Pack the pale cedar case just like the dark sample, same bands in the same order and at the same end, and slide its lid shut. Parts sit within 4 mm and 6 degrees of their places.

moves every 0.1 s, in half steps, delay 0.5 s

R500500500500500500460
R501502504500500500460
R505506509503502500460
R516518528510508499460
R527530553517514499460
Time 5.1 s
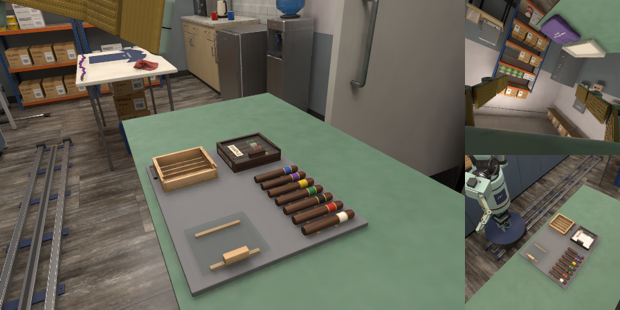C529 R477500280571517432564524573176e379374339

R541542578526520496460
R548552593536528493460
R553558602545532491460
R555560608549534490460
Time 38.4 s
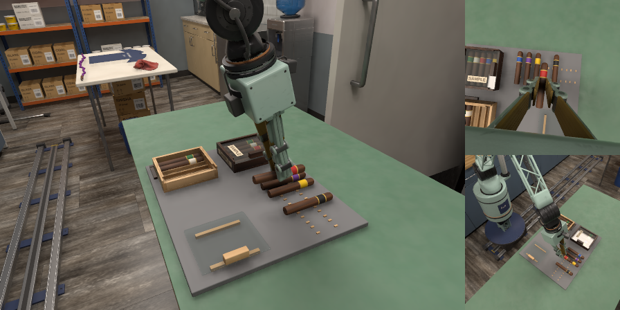C529 R521588391524596517537507407019e415430360

R400508559507498515500
R402510560506498513500
R405514558506498513500
R410512555508498512500
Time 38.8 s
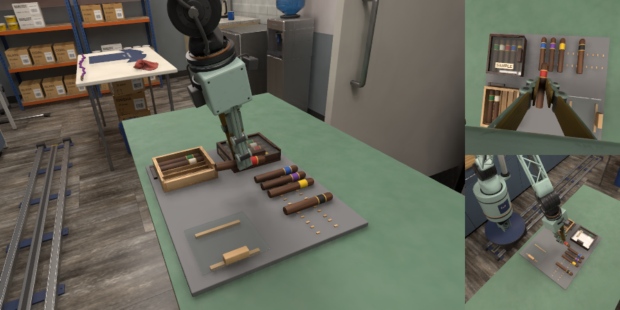C529 R500588404517596521535514407019e406424364

R424510546506498510500
R443510535505498509500
R466506521
R485504510502498506500
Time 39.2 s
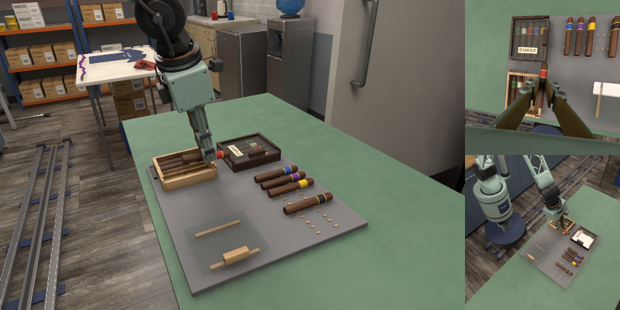C529 R480590417511596525535520408019e398419370

R494500502
hold
hold
hold
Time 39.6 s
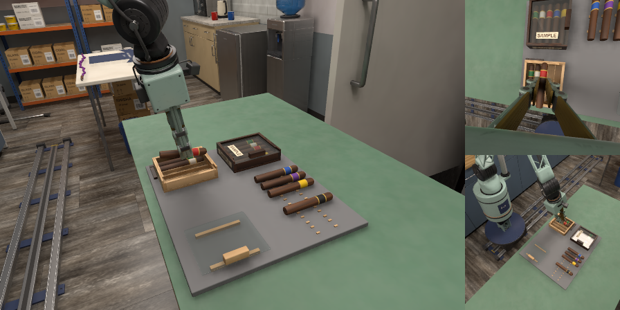C529 R465592426506596528534524409019e393417374

hold
hold
R501506502
R503514500
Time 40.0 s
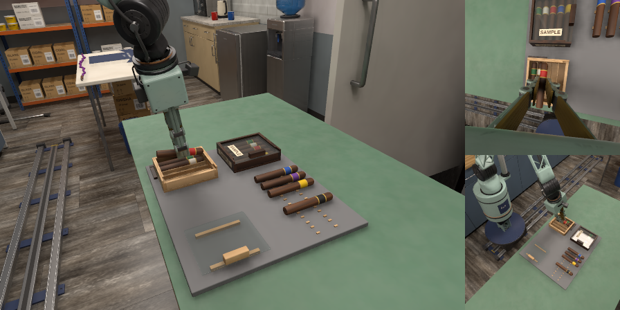C529 R464592426504596529534526410019e393418374

R503524500
R500530500
R501532502
R501528502500502497500
R503522500
R503514500
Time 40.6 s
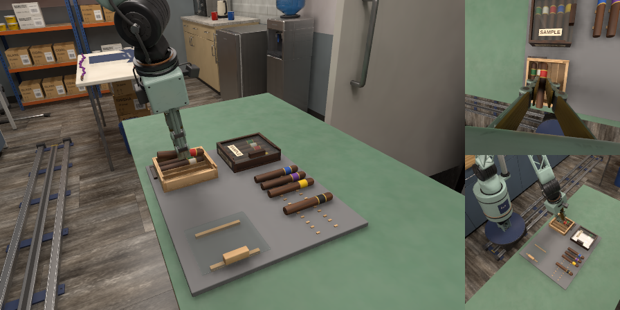C529 R464593426504596528534526410019e395418375

R503506500
R501502502498500501510
R500500500498500501504
hold
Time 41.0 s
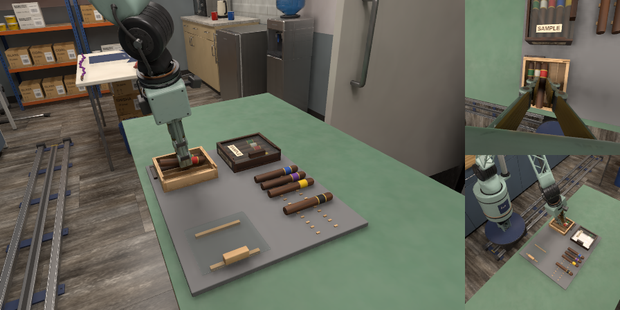C529 R465599427504596529534526410019e399422377

hold
hold
hold
hold
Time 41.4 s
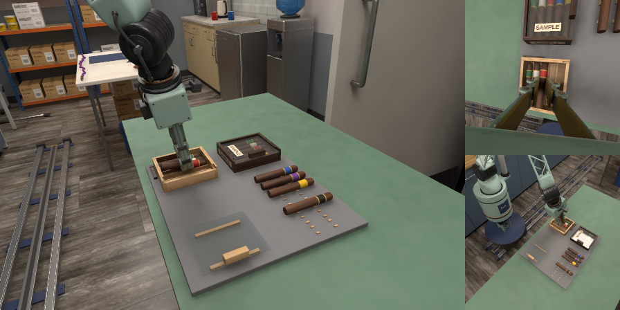C529 R465601427505596528534525409019e400423377

R500494500
R499484498
R502468496
R509456495
R530458493497500497500
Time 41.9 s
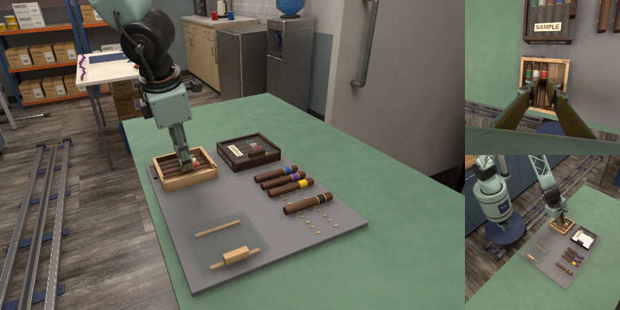C529 R465601427504596528534525409023e400423377

R558470490495498494500
R585484488492498491500
R605494487492500488500
R613500488490500485500
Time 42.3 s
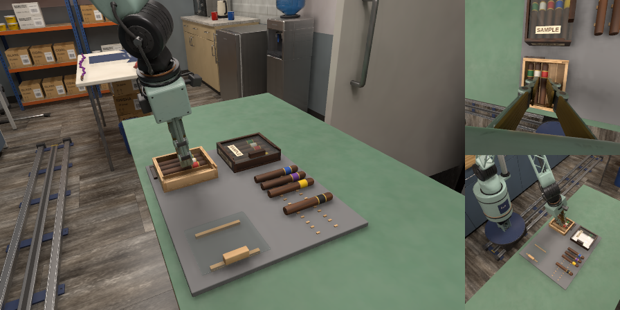C529 R465597426504596528534525409023e398421376

R615504486491500484500
R615508486490500482500
R613512485490500482500
R609518489492500481500
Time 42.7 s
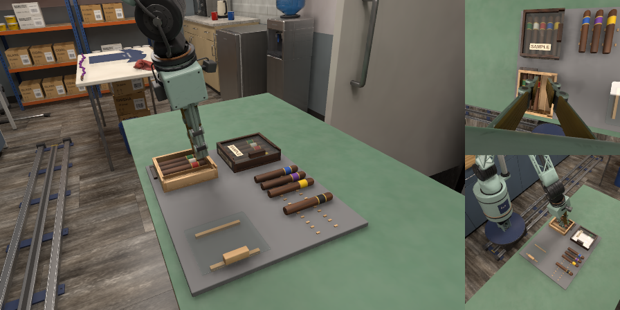C529 R479591424509597524536520409023e398420375

R603520488492500481500
R584518491493502482500
R563514494494502484500
R537508494
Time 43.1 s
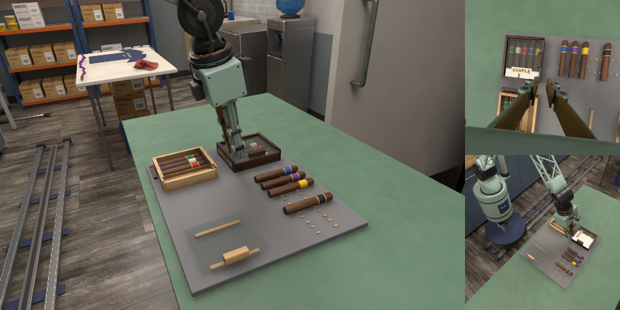C529 R503592420516597518538511408023e407427376

R520504499
R506504500499500496500
hold
hold
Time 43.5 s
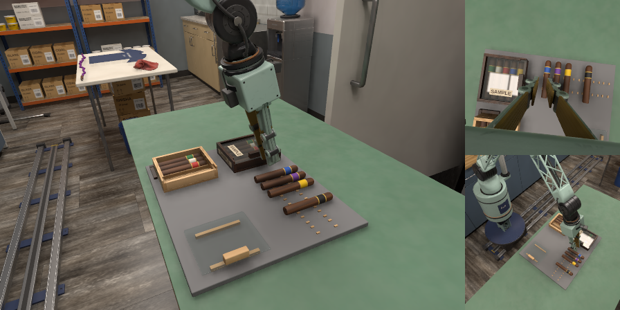C529 R522595418525596513538503408023e417436377

hold
hold
R498506501
R497514500
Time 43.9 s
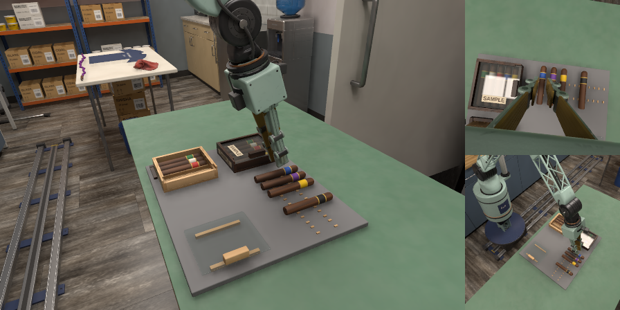C529 R526596417528595512539500408023e419438378

R497526500
R500532500
R500532500
R500528500
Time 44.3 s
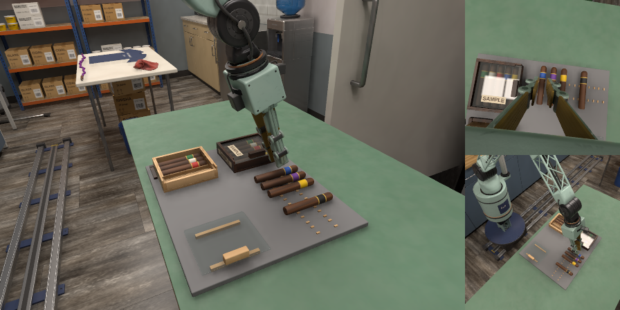C529 R526596417529595512538500408023e419438378

R499520498
R500514500
R500506500
hold
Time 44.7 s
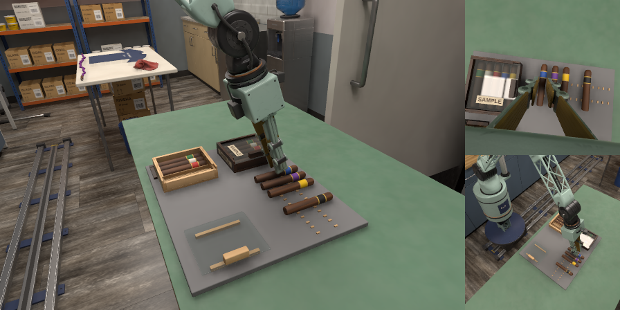C529 R526602417529595512538500408023e421440379

R500500500500498500493
hold
R500500500500500500500
hold
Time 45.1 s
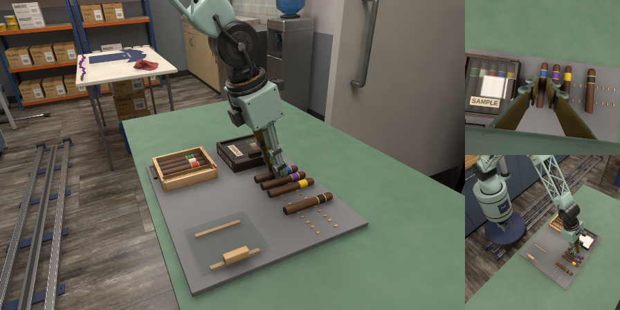C529 R526606417529595512538500408023e423442380

hold
R498500501500500500496
hold
hold
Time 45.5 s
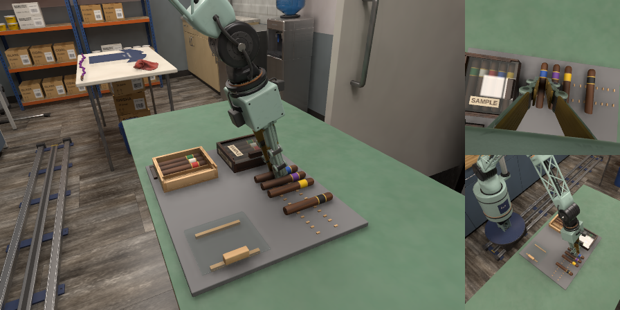C529 R526606417529595512539500408019e423442380

R500494500
R500484500
R500464500
R500446500
R493436501
R483440501501500504500
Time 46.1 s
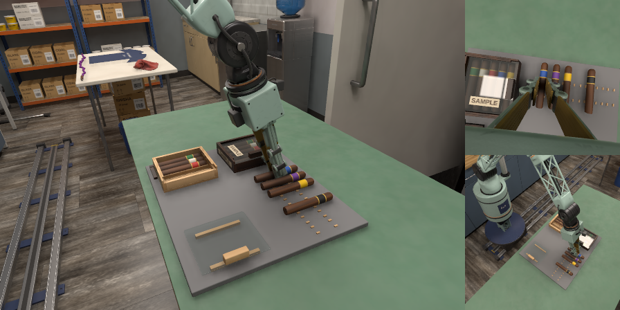C529 R526606417529595512539500408019e423442380

R457456502504500507500
R432470503506500510500
R409482504508500512500
R397490506509500516500
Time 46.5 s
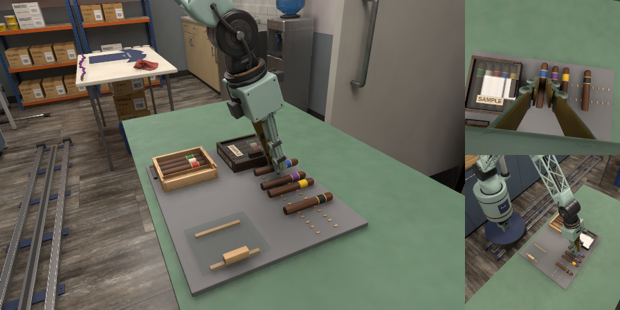C529 R526599417529595512539500408019e419438379

R392498506508500519500
R393502504510500521500
R393506504510500521500
R393512504510500518500
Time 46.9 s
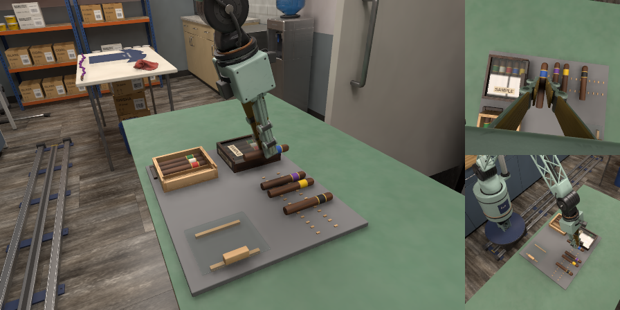C529 R517589418526595514539503408019e411431376

R399514505510500518500
R409516504509500516500
R429514503507500515500
R449510502505500512500
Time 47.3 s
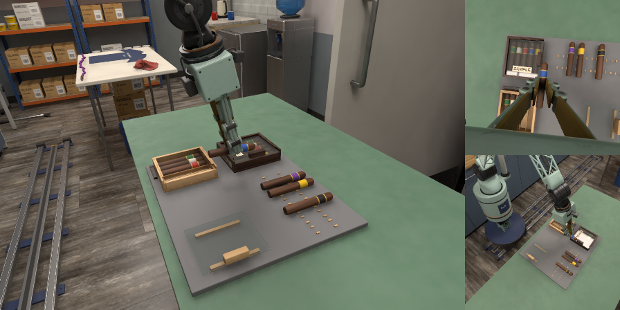C529 R493588419517596521537513408019e400421373

R472506501
R487504500
hold
hold
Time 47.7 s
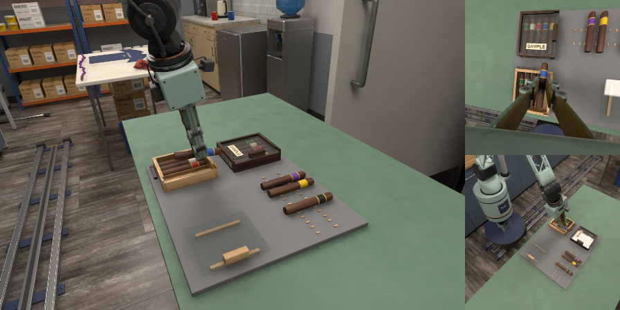C529 R474590421509596526535521409019e396418372

hold
hold
hold
R499506498
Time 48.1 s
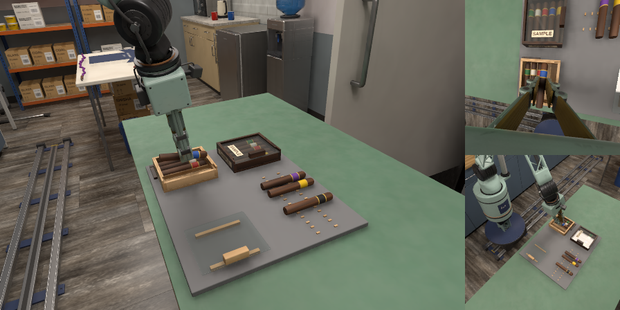C529 R467592421505596528534525409019e395418372

R499514498
R502524499
R502530499
R502532499
R501528502
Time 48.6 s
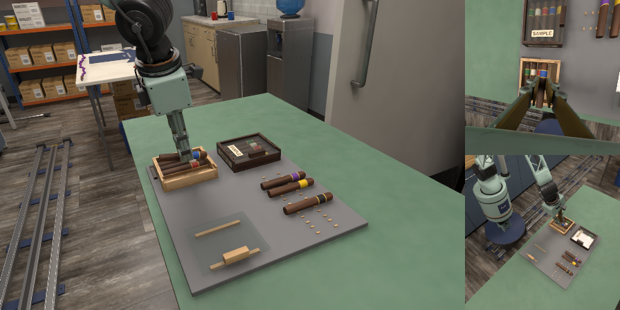C529 R467592421504596528534525409019e395418372

R503522503
R504514502
R503506500
R500502500500500500510
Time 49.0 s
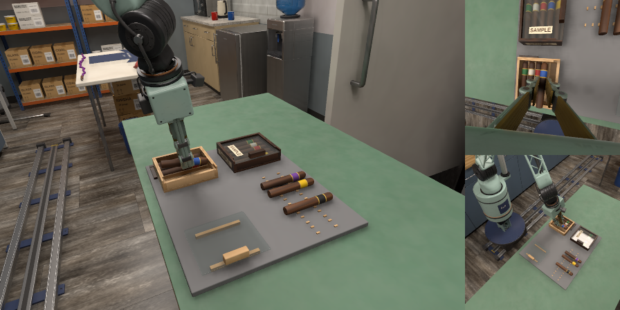C529 R467597421504596528534525409019e398420373

R500500500500500500504
hold
hold
hold
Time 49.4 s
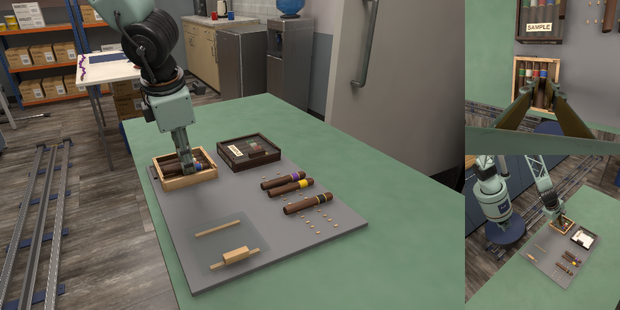C529 R468601421504596528534525409019e401423374

hold
hold
hold
R500494500
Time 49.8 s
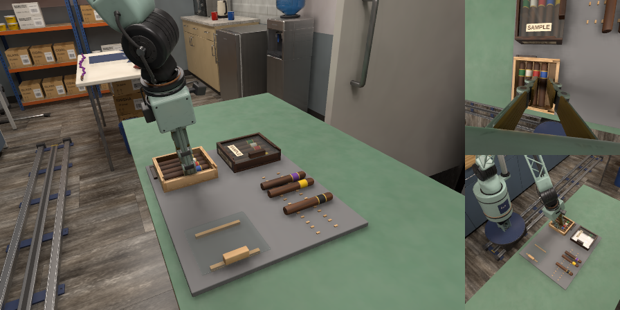C529 R468601421504596528534525409023e402423374

R499486498
R502470496
R508458494
R525460489497500497500
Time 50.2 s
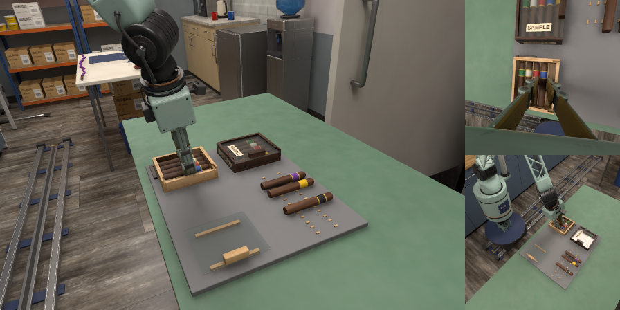C529 R468601421504596528534525409023e402423374

R547470484496500495500
R574482479496498493500
R594490475494498490500
R604498471492500488500
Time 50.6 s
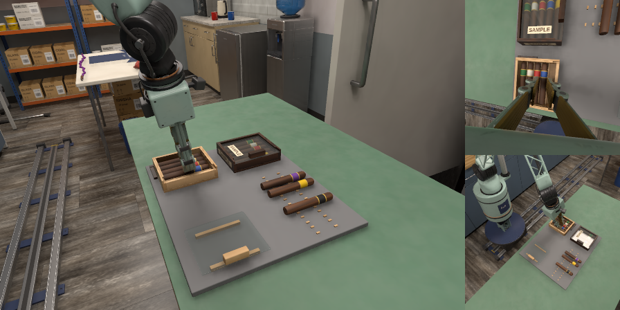C529 R468596420504596528534525409023e398420372

R607502472491500487500
R607504472491500484500
R606508473491500484500
R606512470491502484500
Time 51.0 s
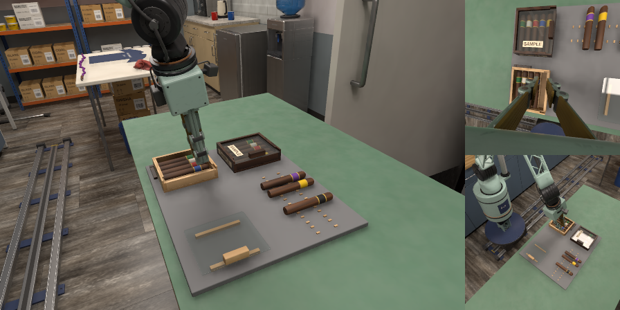C529 R482591416509596525536521409023e400421370

R606516470491502484500
R600518475490500482500
R591518478491500484500
R573516480493502485500
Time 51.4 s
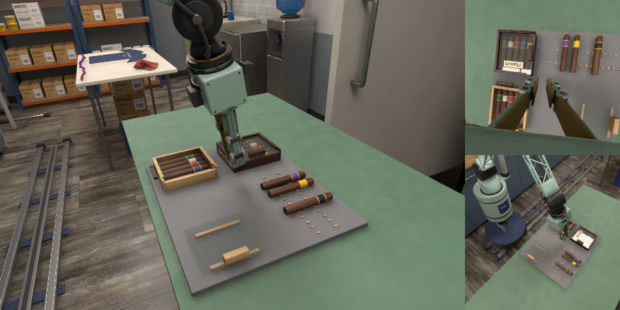C529 R502591410515597521538514408023e407426369

R552510484495502488500
R528506492497500490500
R513504497
hold
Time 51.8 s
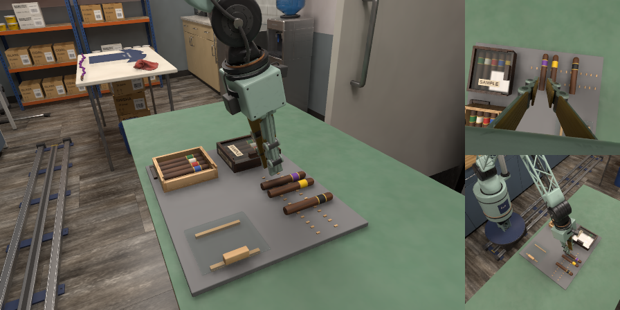C529 R523594404522596515539505408023e417434369

R501500502
hold
hold
hold
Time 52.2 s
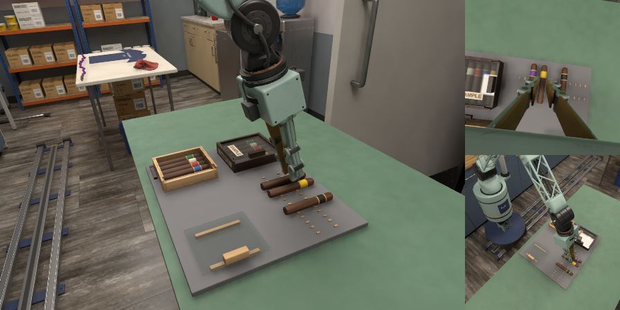C529 R533596401527595512539501408023e423439369

R500506500
R500514500
R500526500
R500532500
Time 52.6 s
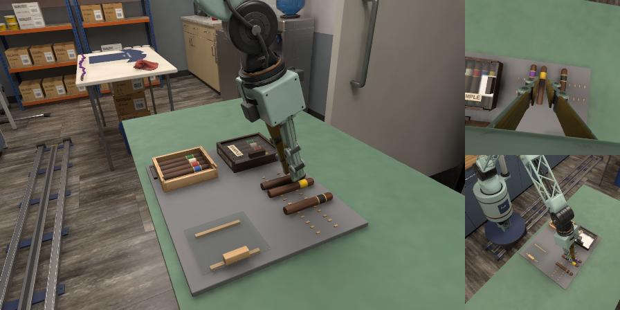C529 R533596401529595512539500408023e422439369

R500534500
R500530500
R500522500
R499512498
hold
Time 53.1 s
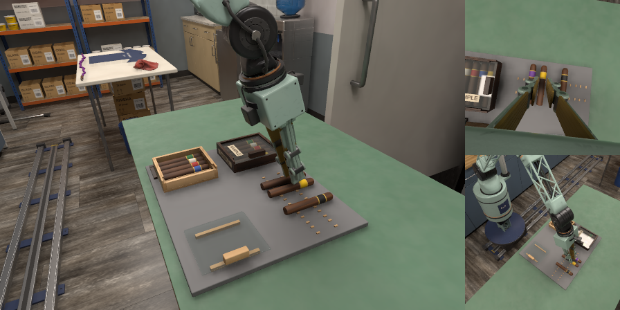C529 R533599401529595512539500408023e424440370

R500500500
hold
R501500502500500500493
hold
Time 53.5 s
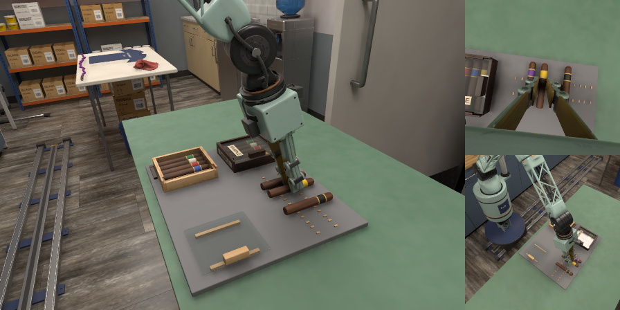C529 R533606401529595512539500408023e427443370

R500500500
hold
hold
hold
R500492500500500500496
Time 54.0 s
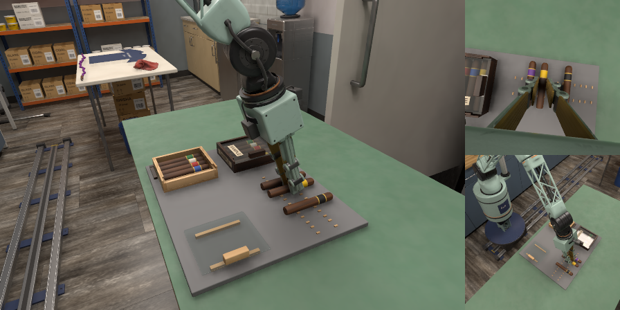C529 R533606401529595512539500408023e427443370

R500480500
R500460500
R497444500
R488436502500500503500
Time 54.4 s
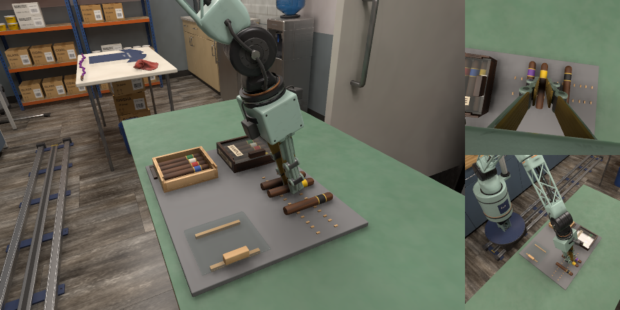C529 R533606401529595512539500408019e427443370

R478438505
R449456512498502507500
R421472518498502510500
R402484523496500511500
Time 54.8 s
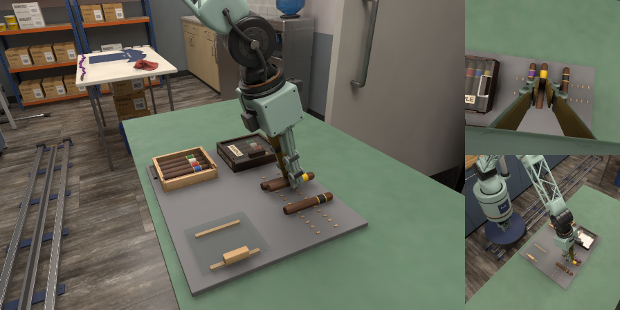C529 R533600401529595512539500408019e424441370

R392488524498500513500
R390496525496500514500
R387500525495500515500
R389504527495498515500
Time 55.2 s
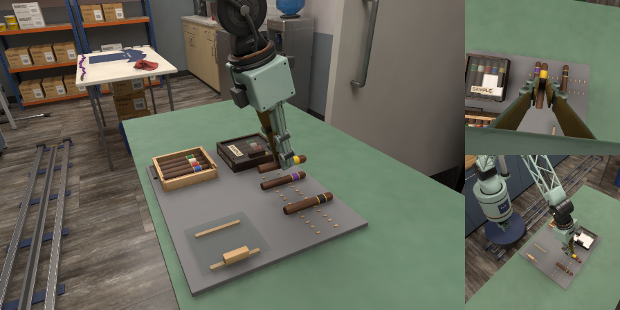C529 R525589403527596511538500407019e417433369

R389506527495498515500
R393510523496498514500
R400514522495498512500
R418512518496498511500
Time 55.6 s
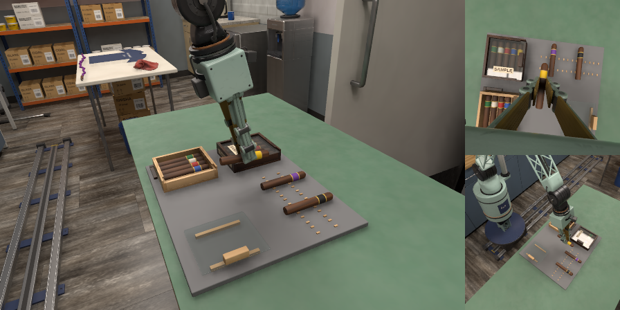C529 R503587408522597509537500407019e405424372

R441510514498498510500
R465506509
R483504504500500506500
R493502501
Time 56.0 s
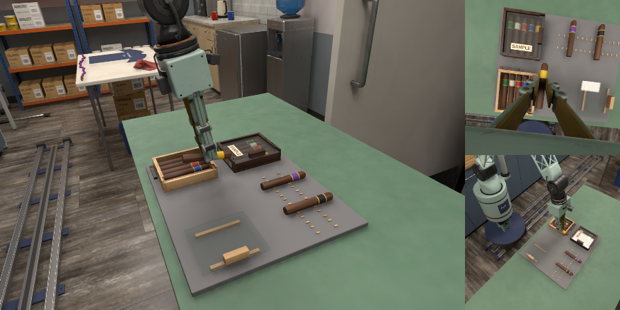C529 R480588414515599506538500408019e395419376

hold
hold
hold
hold
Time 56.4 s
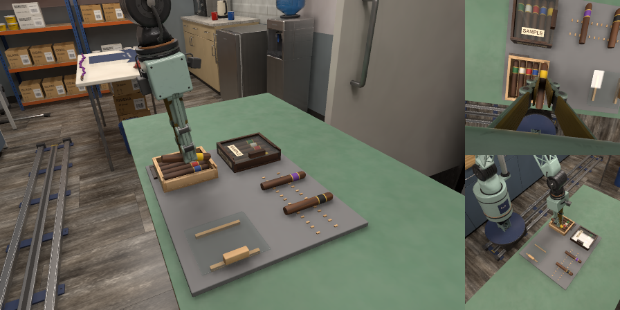C529 R469590416511599504539500408019e390417379

R500506500
R501514502
R501524502
R501528502
R500532500
R501530502
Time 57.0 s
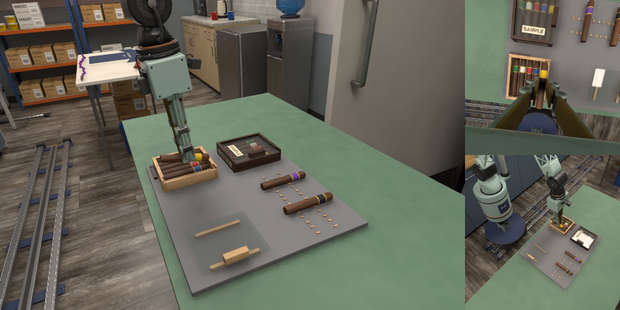C529 R469590416510599504539500408019e390417379

R504522502
R504514502
hold
R500502500500498500510
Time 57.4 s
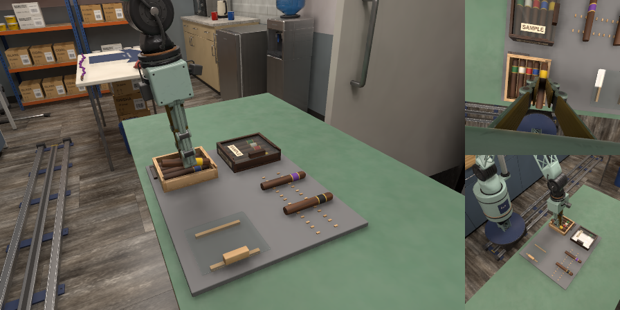C529 R469594417510599504539500408019e393419380

R500500500500498500504
hold
hold
hold
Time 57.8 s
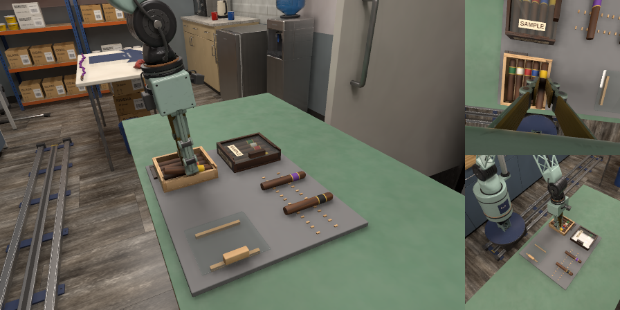C529 R470599417510599504539500408019e396422382

hold
hold
R500492500
R499484498
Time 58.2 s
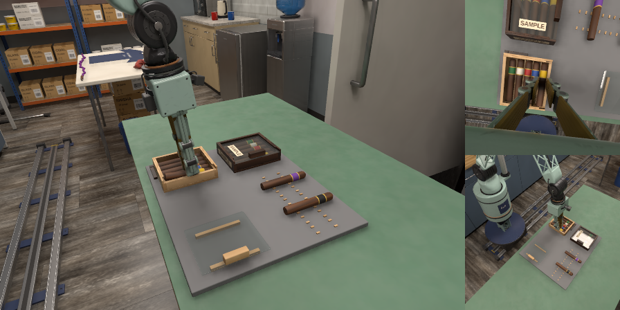C529 R470600417510599504540500408023e397422382

R499466496
R502456490
R511458470502500499500
R523470444504502499505
R532484417506502498500
R539490401506500498500
